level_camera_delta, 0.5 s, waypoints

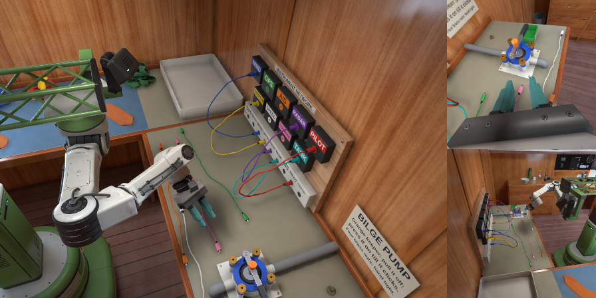R -8 886 548, 55 67 -50, -67 0 -74, 33. Base. Camera 1865, 4 71 70, 100 -5 0

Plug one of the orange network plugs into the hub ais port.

R428605450500540501500 B500500500
